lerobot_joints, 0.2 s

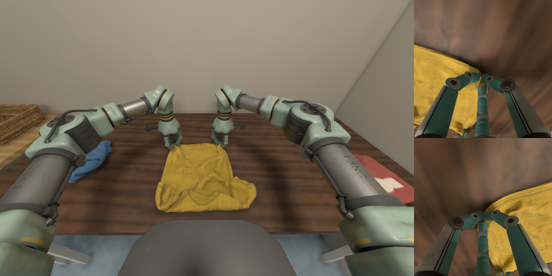R joints 93 11 -98 60 -116 103 58, 616 -71 837, 0 0 -100, -74 67 0, 2, tips 0 -7 147, 8 5 146, -9 6 146. L joints 89 25 -88 72 -127 111 58, 603 167 838, 0 0 -100, 67 74 0, 2, tips 0 5 147, 10 -7 147, -8 -6 146. Torso joints 253. Base. Head 0 40. Camera 112 1 1298, 76 0 -65, 0 -100 0
{"right_j1.pos": 93.3, "right_j2.pos": 11.2, "right_j3.pos": -97.7, "right_j4.pos": 59.9, "right_j5.pos": -116.0, "right_j6.pos": 103.3, "right_j7.pos": 58.2, "right_grip.pos": 2, "right_thumb_x.pos": 0.0, "right_thumb_y.pos": -7.0, "right_thumb_z.pos": 147.2, "right_index_x.pos": 8.4, "right_index_y.pos": 5.5, "right_index_z.pos": 146.5, "right_middle_x.pos": -8.9, "right_middle_y.pos": 5.6, "right_middle_z.pos": 146.3, "left_j1.pos": 89.0, "left_j2.pos": 25.4, "left_j3.pos": -88.1, "left_j4.pos": 71.5, "left_j5.pos": -127.4, "left_j6.pos": 110.6, "left_j7.pos": 58.0, "left_grip.pos": 2, "left_thumb_x.pos": 0.0, "left_thumb_y.pos": 4.9, "left_thumb_z.pos": 147.4, "left_index_x.pos": 9.8, "left_index_y.pos": -7.4, "left_index_z.pos": 146.6, "left_middle_x.pos": -8.1, "left_middle_y.pos": -6.4, "left_middle_z.pos": 146.3, "t1.pos": 253.3, "forward.pos": 0.0, "left.pos": 0.0, "turn_left.pos": 0.0, "pan.pos": 0.0, "tilt.pos": 40.1}

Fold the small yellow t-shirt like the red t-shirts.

{"right_j1.pos": 95.3, "right_j2.pos": 11.9, "right_j3.pos": -97.5, "right_j4.pos": 61.9, "right_j5.pos": -115.5, "right_j6.pos": 105.0, "right_j7.pos": 58.6, "right_grip.pos": 31, "right_thumb_x.pos": 0.0, "right_thumb_y.pos": 26.1, "right_thumb_z.pos": 122.0, "right_index_x.pos": -28.6, "right_index_y.pos": -16.6, "right_index_z.pos": 110.4, "right_middle_x.pos": 26.9, "right_middle_y.pos": -15.6, "right_middle_z.pos": 111.4, "left_j1.pos": 91.0, "left_j2.pos": 25.7, "left_j3.pos": -88.3, "left_j4.pos": 72.3, "left_j5.pos": -126.7, "left_j6.pos": 112.4, "left_j7.pos": 57.6, "left_grip.pos": 32, "left_thumb_x.pos": 0.0, "left_thumb_y.pos": -28.9, "left_thumb_z.pos": 120.9, "left_index_x.pos": -27.0, "left_index_y.pos": 15.9, "left_index_z.pos": 110.7, "left_middle_x.pos": 28.0, "left_middle_y.pos": 15.9, "left_middle_z.pos": 110.7, "t1.pos": 253.3, "forward.pos": 0.2, "left.pos": 0.0, "turn_left.pos": 0.0, "pan.pos": 0.0, "tilt.pos": 40.1}
